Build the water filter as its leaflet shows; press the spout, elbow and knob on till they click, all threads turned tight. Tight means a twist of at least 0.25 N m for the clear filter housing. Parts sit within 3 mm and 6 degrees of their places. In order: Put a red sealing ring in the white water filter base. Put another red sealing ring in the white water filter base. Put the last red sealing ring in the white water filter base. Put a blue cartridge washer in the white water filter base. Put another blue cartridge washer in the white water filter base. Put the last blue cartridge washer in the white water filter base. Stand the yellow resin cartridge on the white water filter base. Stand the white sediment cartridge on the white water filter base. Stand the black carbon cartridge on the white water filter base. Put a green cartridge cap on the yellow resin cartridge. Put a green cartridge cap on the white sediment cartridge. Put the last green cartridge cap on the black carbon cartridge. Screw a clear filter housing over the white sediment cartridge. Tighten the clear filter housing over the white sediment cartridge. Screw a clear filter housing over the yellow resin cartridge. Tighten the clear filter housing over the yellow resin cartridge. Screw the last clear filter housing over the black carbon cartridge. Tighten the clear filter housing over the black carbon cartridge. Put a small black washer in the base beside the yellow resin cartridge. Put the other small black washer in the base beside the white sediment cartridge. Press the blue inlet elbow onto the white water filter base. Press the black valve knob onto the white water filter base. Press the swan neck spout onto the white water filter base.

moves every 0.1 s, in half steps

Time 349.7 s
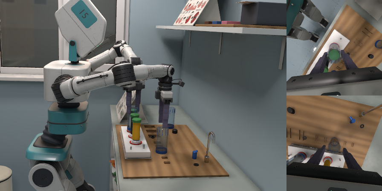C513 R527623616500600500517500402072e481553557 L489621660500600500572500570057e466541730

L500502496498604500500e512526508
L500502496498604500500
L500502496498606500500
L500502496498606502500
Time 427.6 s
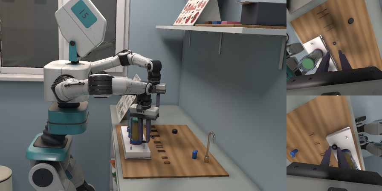C513 R506639601506599516408499539023e461560529 L516626660501600504599500489036e475554721

L514594514500454496500
L510594508500468498500
L506576504500482498500
L502554502500494498500
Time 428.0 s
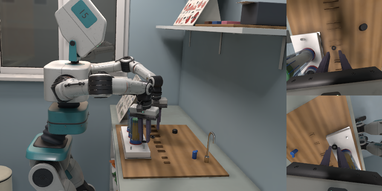C513 R506639601506599516408499539023e461560529 L519645663501600504599498516036e477563721

L500526500
L500508500500500500500
hold
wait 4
R502500500
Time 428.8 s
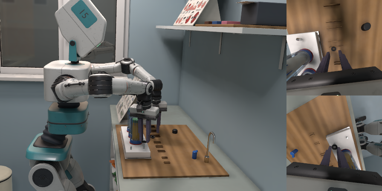C513 R506639601506599516408499539023e461560529 L519649663501600504599498517036e477565721

hold
hold
hold
R498508500502500498500
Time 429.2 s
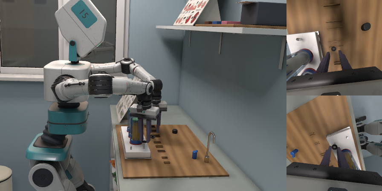C513 R506639601506599516408500539023e461560529 L519649663501600504599498517036e477565721

R498518500
R498526500e502502500
R500532500
R500528500
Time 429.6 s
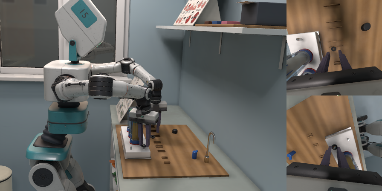C513 R506645601507598516408500539023e462561529 L519649663501600504599498517036e477565721

R500522500
hold
R500502500
hold
hold
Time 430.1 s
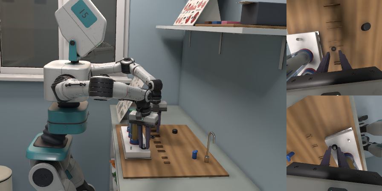C513 R506647601507598516408500539023e462562529 L519649663501600504599498517036e477565721

R500502500500500500511 L500498500496496512500
L502496500492494524500
L502498500490494528500
L500498500490494526500
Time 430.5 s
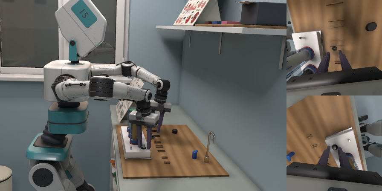C513 R506647601507598516408500539034e462562529 L519648663484599498597516521036e478569718

L498506500494496516500
L498516500
L500528500
L502534502
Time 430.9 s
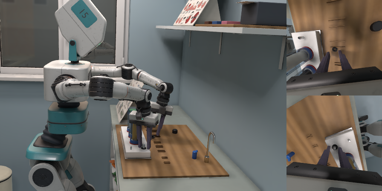C513 R506647601507598516408500539033e462562529 L519653663479598496595521521036e479573716

L500530500
L500522500
hold
L500504500
L500502500500500500482
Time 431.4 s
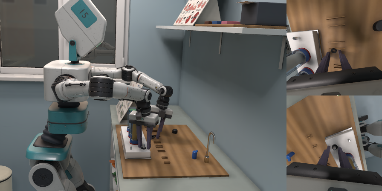C513 R506647601507598516408500539033e462562529 L519656663480598496596521521036e479576716

hold
hold
hold
hold
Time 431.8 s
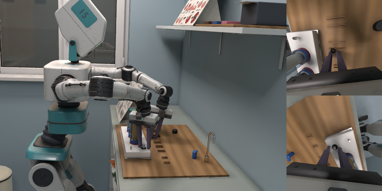C513 R506647601507598516408500539034e462562529 L519656663480598496596521521018e479576716

hold
hold
hold
hold
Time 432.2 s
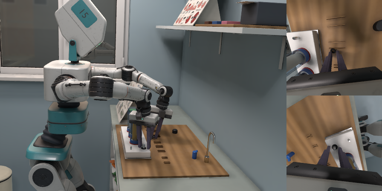C513 R506647601507598516408500539034e462562529 L519656663480598496595521521018e479576716

hold
L500500500500500500518
hold
hold
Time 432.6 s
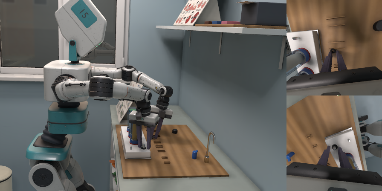C513 R506647601507598516408500539034e462562529 L519656663480598496595521521018e479576716

hold
hold
hold
hold
L502498500
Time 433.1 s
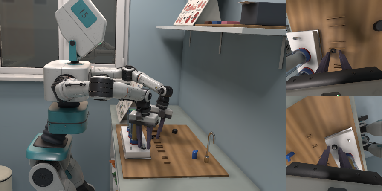C513 R506647601507598516408500539034e462562529 L519656663480598496595521521036e479576716

L502490500
L502476500
L500466500
L500466500
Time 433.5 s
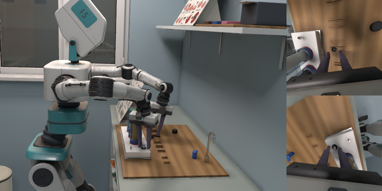C513 R506647601507598516408500538034e462562529 L519651663480598496596521521036e479573716

L500474500
L500486500
hold
hold
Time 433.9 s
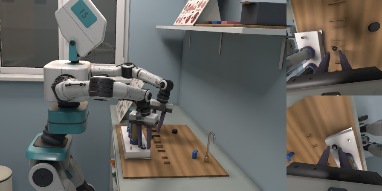C513 R506647601507598516408500538034e462562529 L519648663480598496596521521036e479571717

L498502500498502488500
L498502498496504474500e488472550
L498500500494506468500
L496502498494506470500
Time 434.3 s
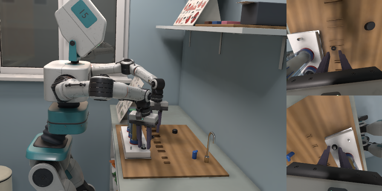C513 R506647601507598516408500538034e462562529 L518648663499600493598503517036e477567725

L496510498496502482500
L498516498498500496500
L500528500
L500534500
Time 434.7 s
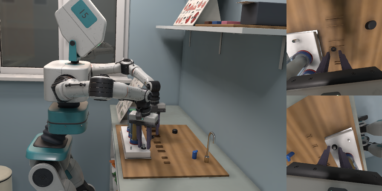C513 R506647601507598516408500538034e462562529 L518653662503600492599498517036e476567729

L500530500
L500522500
L500512500
hold
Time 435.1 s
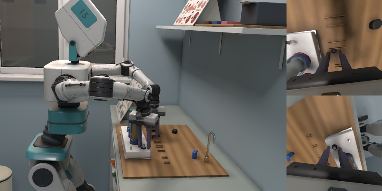C513 R506647601507598516408500538034e462562529 L518657662503600492599498517036e476570728

hold
L500500500500500500482
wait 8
L500500500500500500495
hold
hold
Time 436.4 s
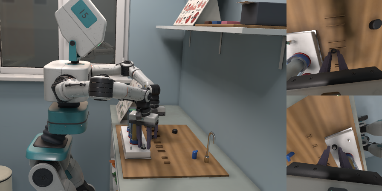C513 R506647601507598516408500538034e462562529 L518657662503600492599498517022e476570729

R502480500500502502500 L500482500
R508456500500506502500 L500460500
R528436502498520502500 L496434502498500500500
R550430502498538502500 L492416504
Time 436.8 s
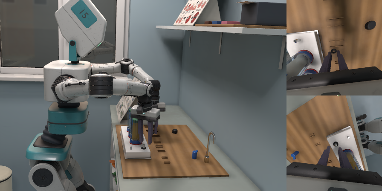C513 R508638601507599515411499545034e462559530 L518648663503600491599498517022e475566730

R572446502496556504500e528462540 L488406504496500500500
R586470500494568506521e542466556 L480406506494502500500
R594492501494572504500e546480562 L474406510492502500500
R596510501496574502500e546492564 L468408512490502500500e470460538
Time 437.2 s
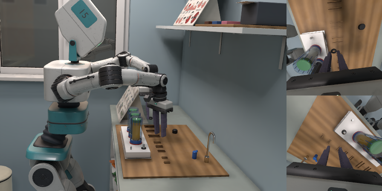C513 R527631602508599508443498582046e471553541 L514627664504599487599498516022e471556737

R596520499496574498500 L458414514486502500500e464464548
R594528499496574496500 L448420518482502500500
R592534501498572496500 L436436526480502500500
R592538501498570494500 L428458528476504500500
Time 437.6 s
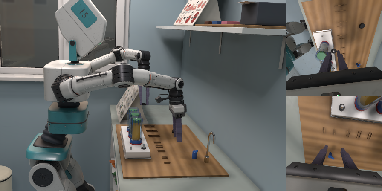C513 R547636602511599500496500600055e481555557 L502610669505596474599498515022e460551751

R590542499498570492500 L428500526476504500500
R584542500498566492500 L434542526478504500500
R566536500498550492500 L456574516484502500500
R546526500498534494500 L478590508
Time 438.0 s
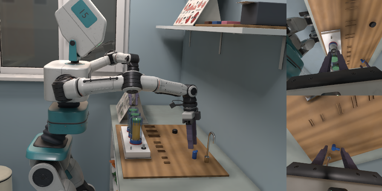C513 R565644603513599493543501590055e489564575 L489616674506591459599499513022e448560767

R526516496498518496500 L492596502e500534508
L500590500500500500500e504530504
R502500498500500498500 L500570500e506526500
L500548500
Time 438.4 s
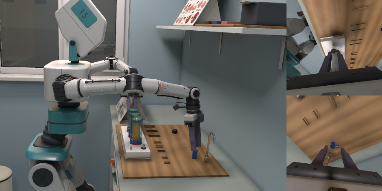C513 R568646602514599491550500587055e490567579 L488636674505591458599500513022e449568768

R500500500 L500524500
hold
L500500502
hold
L500502500
